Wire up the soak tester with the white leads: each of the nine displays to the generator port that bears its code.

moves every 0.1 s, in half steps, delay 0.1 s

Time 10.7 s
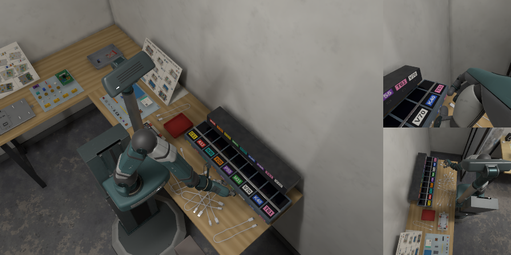C555 R539868411550573547568500427014t517526607i517568607m506543574e449755409

hold
hold
R505510496500502500500
R514526489501504502500
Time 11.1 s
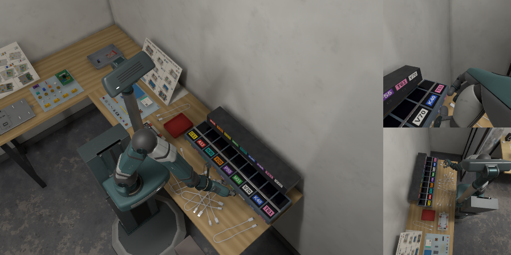C555 R539868411550573547568500427014t517526607i517568607m506543574e449755409

R525548477503506503500
R534566469503508503500
R541578461505510503500
R543584457505512503500
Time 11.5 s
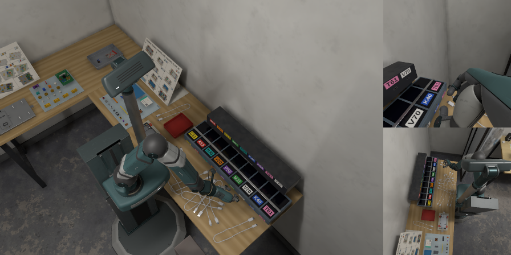C555 R546881405551573546564503424014t517526607i517568607m506543574e463764406

R542586453505512503500
R540586451505512503500
R539586447505512503500
R538584446505512503500
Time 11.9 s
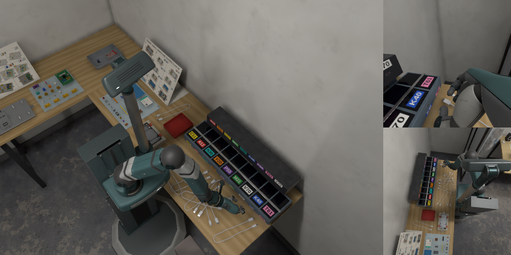C555 R554897398552573545558508419014t517526607i517568607m506543574e475774402

R540582444505512503500
R540578444505512503500
R541564443505512503500
R540548441505512503500
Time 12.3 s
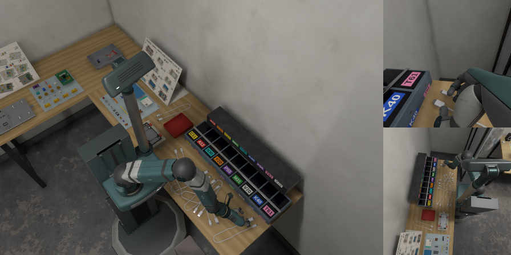C555 R563914387554573543551513415014t517526607i517568607m506543574e486790396

R532526453504510502500
R522512467503506500500
R510504481
R502500490500502500500
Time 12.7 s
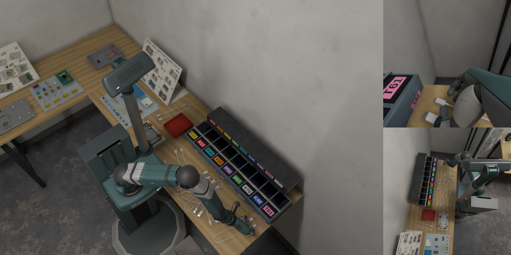C555 R569919379555572542546516412014t517526607i517568607m506543574e489798392

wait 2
R500500500
hold
Rt501504500i500496500
R504502502t501505499i501496499m500500499
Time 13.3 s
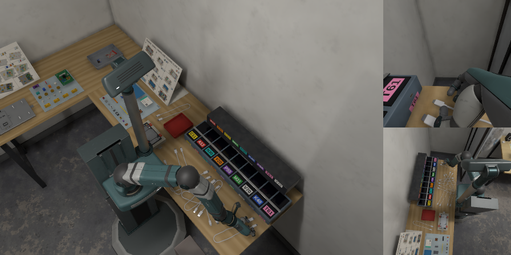C555 R569919379556572541545516412014t517526607i517568607m506543574e490798391

R510506502500498500500t501503500i501497500m500500501
R518512503t501505498i501495498m500500499
R523516507500498500500t500500501i500500501m500500501
R522518505500498500500t500503498i500495498m500500499
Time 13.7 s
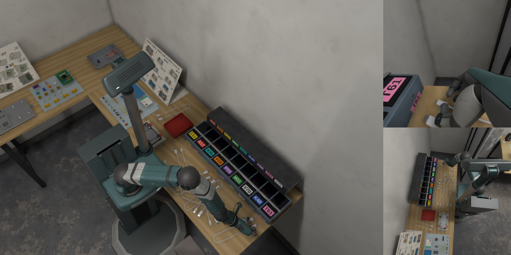C555 R572921379555572542546516413006t518532606i518562606m506543574e490800391

R515520503t499498501i499502501m500500501
R506516501t500498500
R500510500
hold
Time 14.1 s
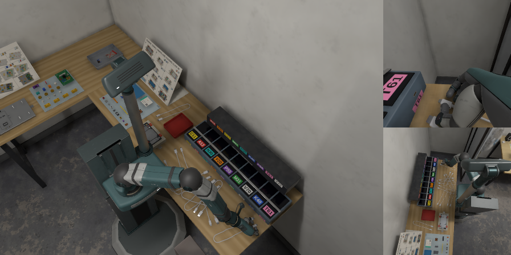C555 R575924380555572542547516413008t517531606i518563607m506543574e492805392

hold
R500500500
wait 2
R500502500
hold
R500504500
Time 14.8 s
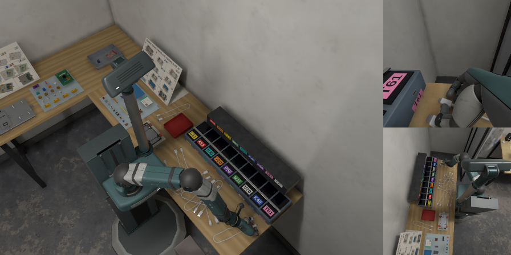C555 R575925380555572542547516413009t518530606i518564607m506543575e492805392

R500504500
R500506500
R502506499
R499506498
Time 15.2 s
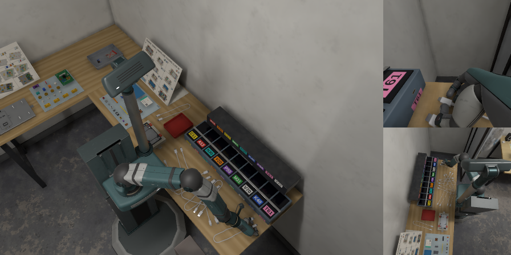C555 R575926380555572542547516413009t518530606i518564607m506543575e493806392

R499506498
R497506500
R500508500
R500500500
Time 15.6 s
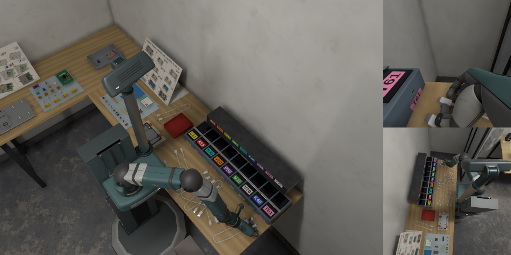C555 R575926380555572542547515413008t518530606i518563607m506543574e493807391

Ri500501501m500501500
hold
hold
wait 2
R500502503
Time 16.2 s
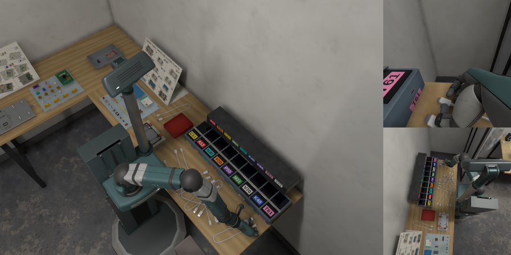C555 R575926380555572542547515413009t518530606i518564608m506544574e493807391

R500504503
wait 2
R500504497
R503504495i499500500
R507504489500500500500i499500500m500500501
R507504486496500498500
R505506488489494493500
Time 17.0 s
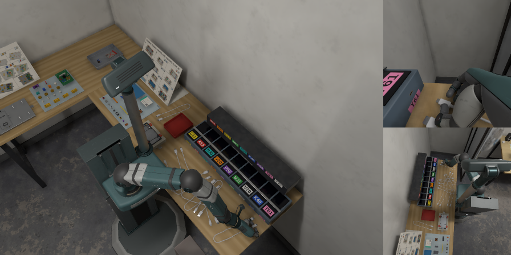C555 R575926378555572542547515413008t518530606i518563607m506543574e493807391

R505506493484490490500
R503506497484490490500
R503506497486492493500i499502501
hold
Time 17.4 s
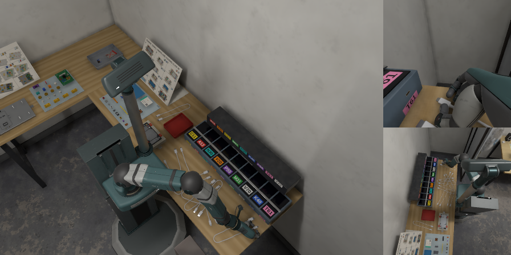C555 R576927376557573538552504415008t518530606i518562607m506543575e493810390

hold
Ri499503502
Rt499501501
Rt499505501i500497502
Ri500496501
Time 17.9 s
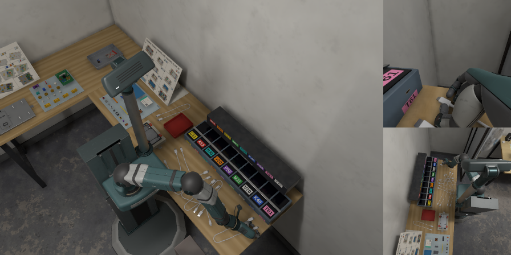C555 R576927376557573536553500415008t518530606i518563607m506543575e494811390

hold
Rt500503500i501495500
Rt499499499i500499499
Rt500502498i501496498m500500498
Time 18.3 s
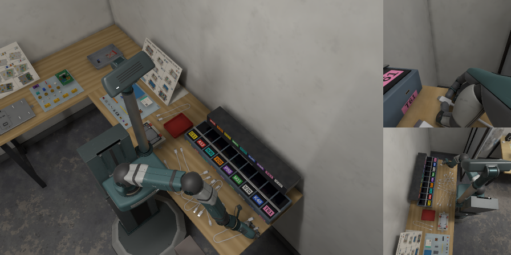C555 R576927376557573536553500415002t518534607i518559608m506543575e494810390

Rt500505496i501494496m500500497
Rt500507497i501493497m500500497
Rt500507497i501492497m500500497
R498500501m500500497
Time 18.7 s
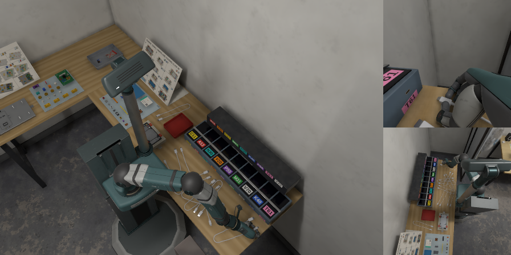C555 R576927376557573536553500415001t518534605i519558607m506544572e494811390

R498496501t501507497m500500497
R501488502m500500497
R501480502t501506497m500500497
R500480500t500504499i501495498m500500497
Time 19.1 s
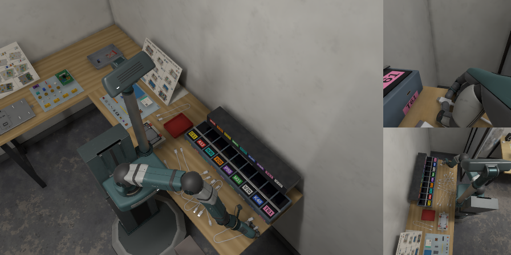C555 R577926376557573536553500415001t518534606i518558608m506544568e493810390

R500486500t500503499i501496498m500500497
R500492500m500500497
Rm500501498
hold
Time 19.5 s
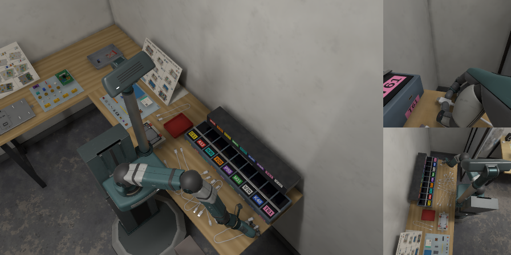C555 R576923376557573537553500415001t518534606i519558608m506544564e493807390

hold
R494490508t501505498i501495497
R484478518500498500500t501506497i501494496
R469466538499494498500t501507497i501492496m500500499
R457460558499492498500
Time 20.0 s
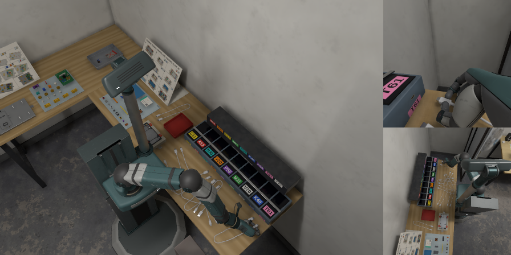C555 R575921378557573537554501416002t518534606i519557608m506545564e492804391

R448462569500490500500t501508497
R445468571500490500500t501510496i502490495
R454480558500492500500t501511494i502489493
R470488540500494500500t502513493i503487492
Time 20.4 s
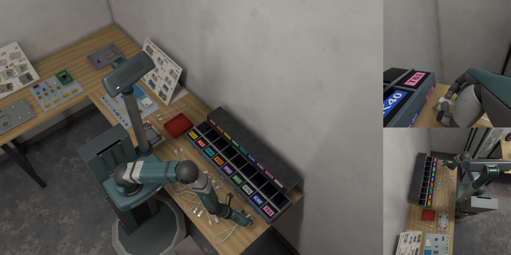C555 R565913390555573540559499419002t518534606i518557608m506545563e489794396

R486494521t502514492i503486491
Rt501511495i502489493
Rt501507497i502492495m500501499
hold
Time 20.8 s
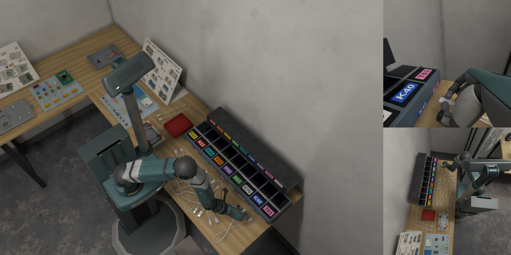C555 R560912395554573542561499421002t518534607i518557608m506545563e488791399

B501500500
B510500500
B525500499
B540500498
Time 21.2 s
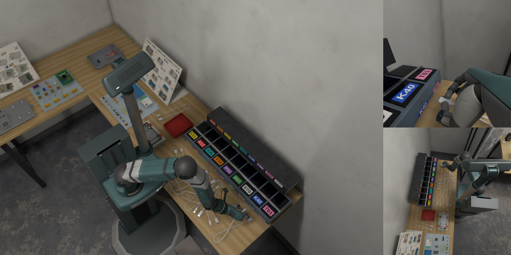C555 R561912395554573542562499421002t518534607i519557608m506546562e488791398

B546500497
B542500498
R498498504500500500500 B529500498
B513500499
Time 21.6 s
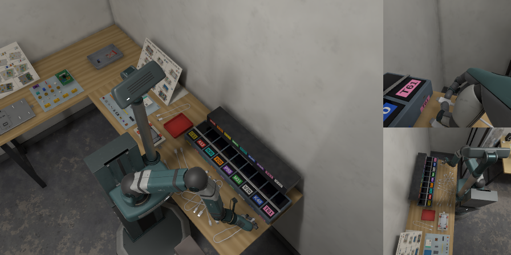C555 R572912381554573542561500421002t518534607i519557608m506546562e499791385

hold
hold
hold
hold
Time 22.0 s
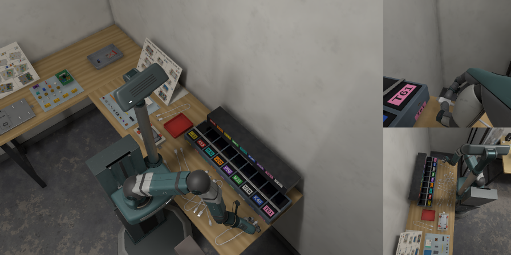C555 R574912378554573541561500421002t518534607i519557608m506546562e501791382

R500500500 B500500500
R501502504
R508508506500498500500
R514518511
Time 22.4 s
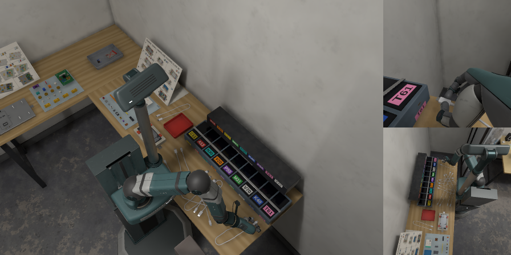C555 R574912378554573542561500421002t518534607i519557608m506546562e501792382

R524526519502496499500
R527530524500496497500
R527526524500496497500
R524520519500496500500
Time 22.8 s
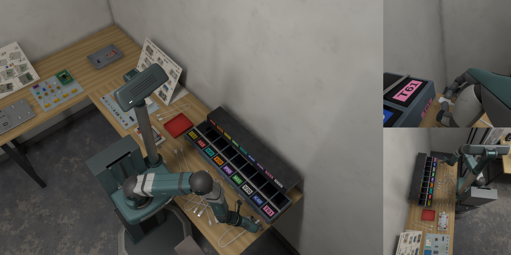C555 R579918383554572544563499423002t518534607i519557608m506546562e505799384

R516510513
R508504506500498500500
hold
hold
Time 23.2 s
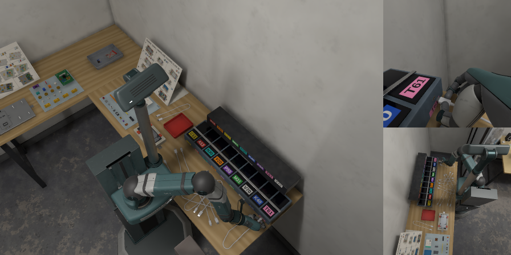C555 R582920385553572545565500424002t518534607i519557608m506546562e506800385

hold
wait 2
R504500502498498501500t502508497m500500501
R507498505495496504500i501491494
R507498505
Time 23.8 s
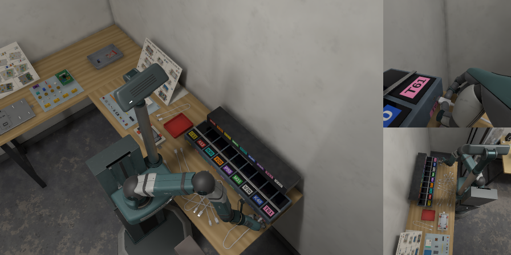C555 R582920385552573545565499424002t518534607i519557608m506546562e506800385

R505498503498498501500t501509496
R504502502
R503502500
R501500502t501511495i502489493
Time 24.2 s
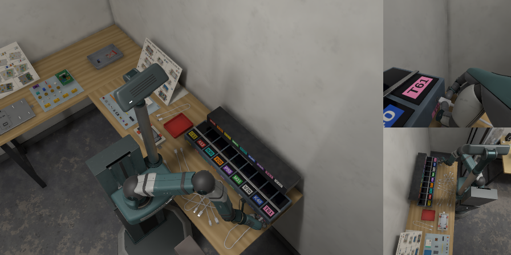C555 R583920386550574544567499425002t519534607i518557608m506546563e506800386

R501496504t502513494i503488492
R503498503t502515493i503486491
R505500503t502517491i504485490
Rt502518489i504483488
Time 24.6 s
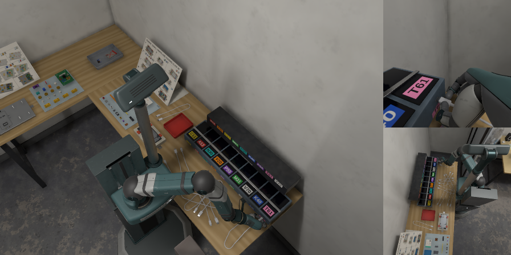C555 R583919386550574544567499425002t519534607i518557608m506546563e506800386

Rt502519489
Ri504482488
hold
hold
R505500503503502503500
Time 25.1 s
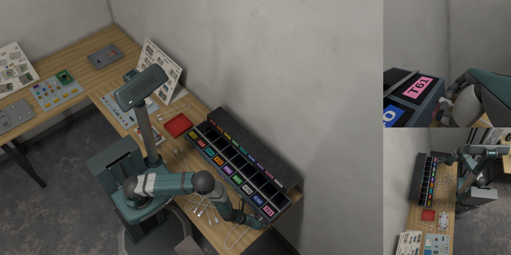C555 R583919386550574544567499425002t519534607i518557608m506546563e506800386

R507498505507502505500
R508498506507504505500
R509498505
R509500505501500502500
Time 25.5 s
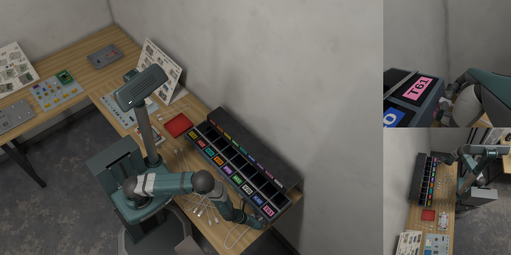C555 R583919386549574546565504424002t518534607i518557608m506546563e506799386

hold
hold
hold
hold
R504500502500500500500
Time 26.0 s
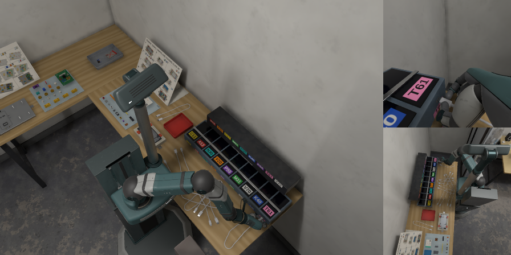C555 R583919386549574546565505424002t518534607i518557608m506546563e506799386

R503500500
R497500497
R495500497
R492502494500502500500t503518490i504483488
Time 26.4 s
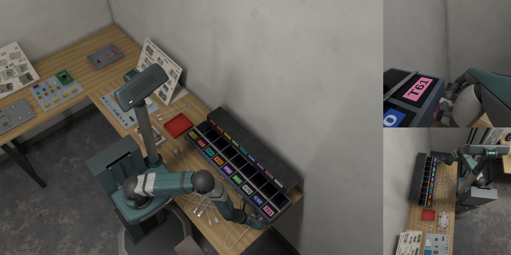C555 R583919386549574546565505424002t518534607i519557608m506546563e505799386

R492500494t502513493i503487491m500500499
R495500494t502509495i502491494
hold
R499500498t501509496
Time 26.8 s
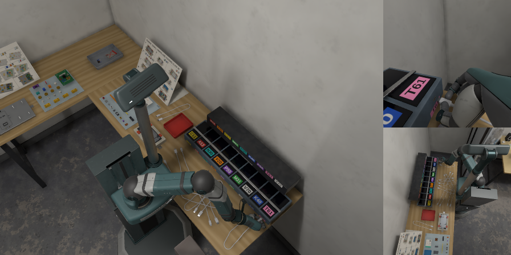C555 R582919385549574546564505423002t519534607i519557608m506546562e505799386

hold
R498500501
hold
hold
R504500502497498500500
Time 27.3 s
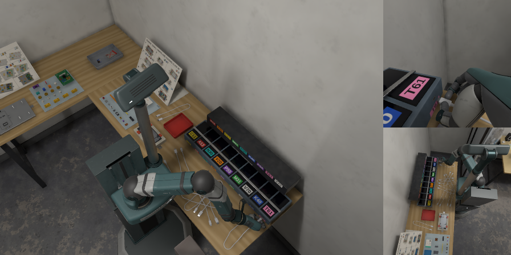C555 R582919385550574546564505423002t519534607i519557608m506546562e505799385

R507500502494496499500
R508502504493494498500
R508502504493494498500
R505500503496496498500
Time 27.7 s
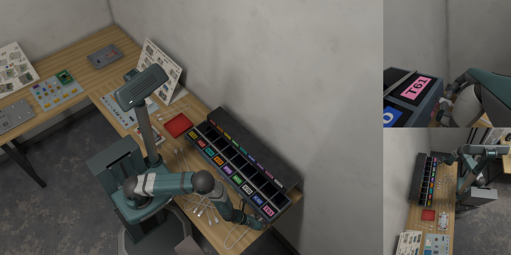C555 R583920386549575545566502425002t519534607i519557608m506546562e506799386

R505500503
Rt502511494i502489493m500500501
R505502503t502513493i502488492
R504498505t502515492i502486491
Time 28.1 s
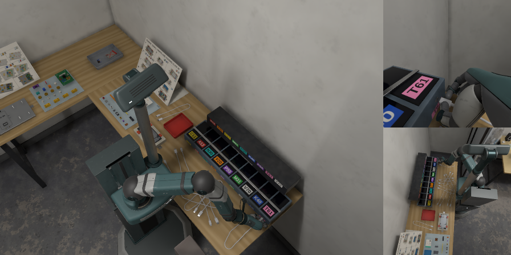C555 R584920386549575544567500426002t518534607i520557608m506546562e506800386

R502496506t502517491i501485490
R504496505t503518490i502483489
R505500503t504519489i504482488
R507502502
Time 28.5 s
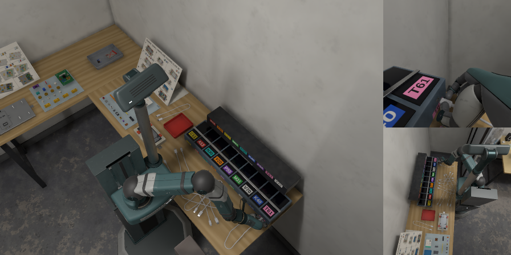C555 R584919386549575544567500426002t518534607i519557608m506546563e506800386

hold
R505500503
hold
hold
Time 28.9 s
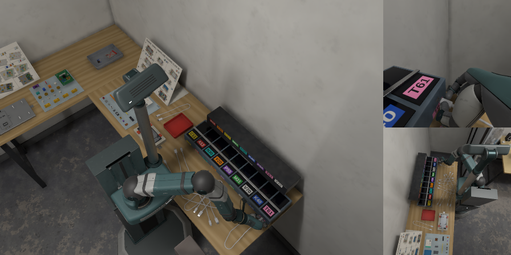C555 R584920386549575544567500426002t519534607i518557608m506546563e506800386

R504500502
R503500500
R497500497
R495500494
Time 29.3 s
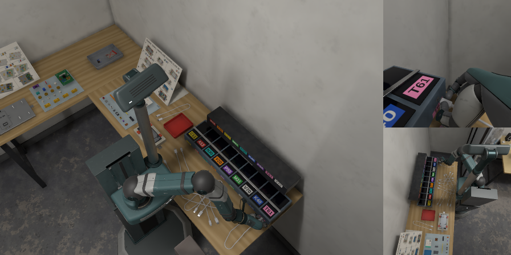C555 R584920386549575544567500426002t519534607i518557608m506546563e506800386

R494500492500502500500
R493498495t501517490i503486491
R496498495t501512493i502490494m500500499
Rt501510495i502492496
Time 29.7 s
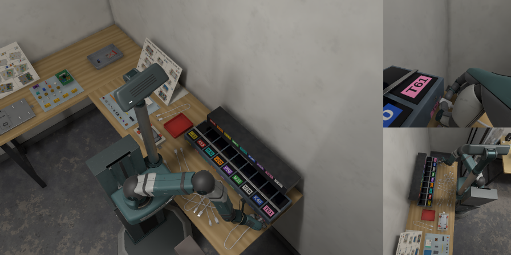C555 R583920385549575544567500426002t519534608i519556608m506546563e506800386

hold
hold
R498500501
hold
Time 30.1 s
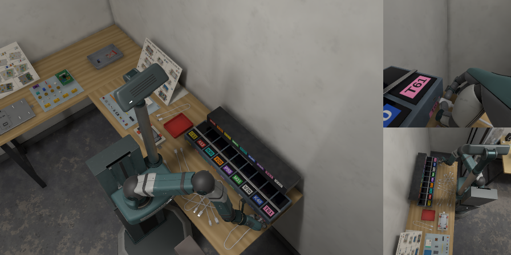C555 R583920385549575544567500425002t519534607i520556608m506546562e506800385

hold
R501498502498498504500
R503496503497496505500
R504494505497496505500
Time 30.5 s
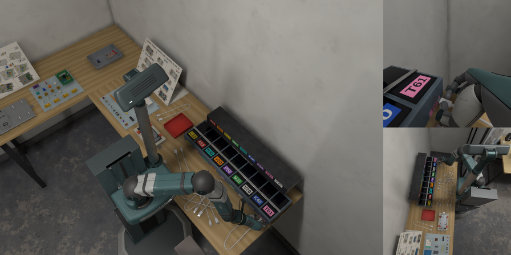C555 R582920385548576544567500426002t519534607i520556608m506546562e505799385

R504496505497496505500
R504498505
R504498505498498501500
R504500502
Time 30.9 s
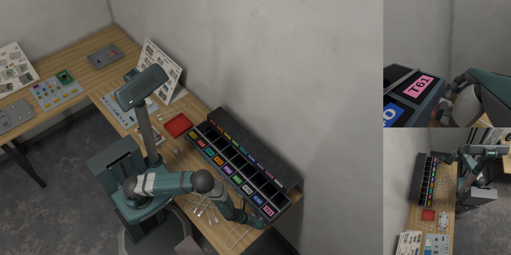C555 R583919386544578543569501428002t519534607i520556608m506546562e505798386

hold
R501500502t501511493i501490493m500500501
R501496504t501513492i501488492
R503498503t501515491i501487491
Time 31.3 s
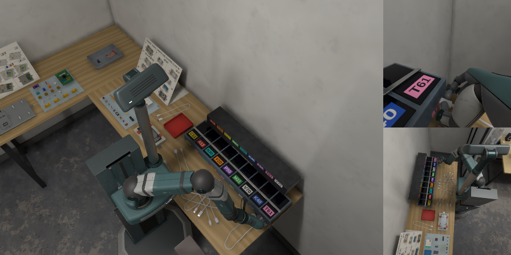C555 R583919386544579543569501428002t519534607i520556608m506546562e505798386

R504500502t502517489i501485490
Rt502519488i502484489
Rt503520487
hold
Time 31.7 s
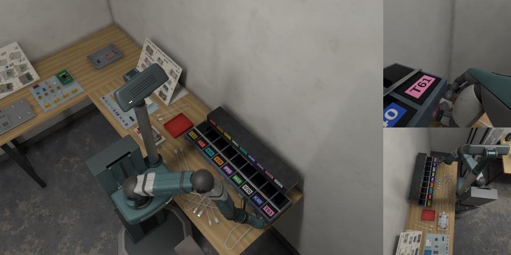C555 R584919387544579543569501428002t519534607i519556608m506546563e505798386

hold
hold
R506498501503502503500
R508498501505504503500
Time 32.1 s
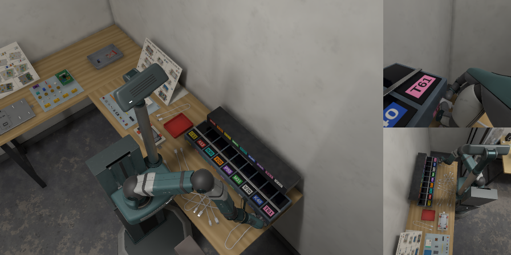C555 R584919387544579543569501428002t519534607i519556607m506546563e505798386

R511498501505504503500
R511498501505502503500
hold
hold
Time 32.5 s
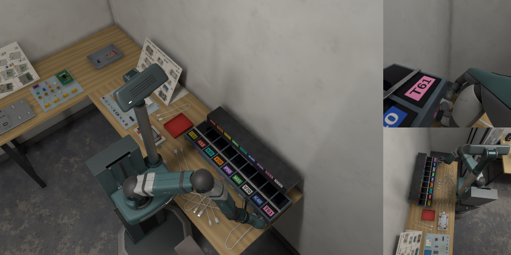C555 R584919387543578545568506426002t518534607i519556607m506546563e505798387

R507498502500500500500
hold
hold
R501500502500500500500
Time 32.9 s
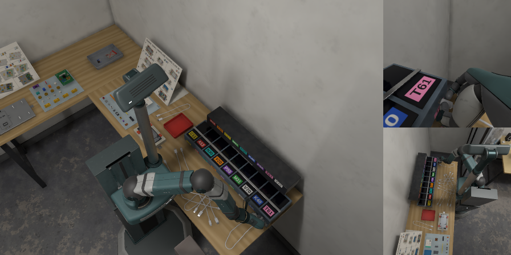C555 R584919387542579545567506426002t518534607i519556607m506546563e505797387

hold
hold
R503500500
R500500500
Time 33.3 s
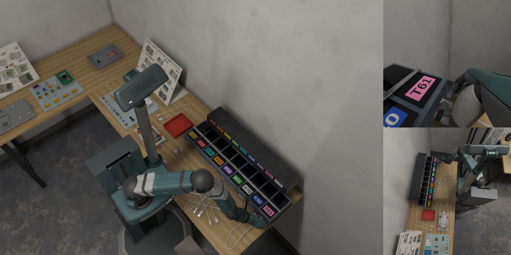C555 R584919387542579545567507426002t519534608i519556607m506546563e505797387

hold
hold
hold
R500500500
hold
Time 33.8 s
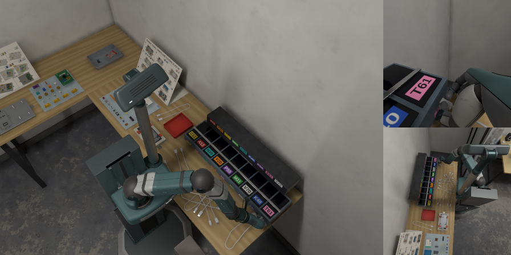C555 R584919387542579545567506426002t520534608i519556607m506546563e505797387

hold
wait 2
Rt501512493i502491495
Rt500501500i500499500
Rt500498500i500502500
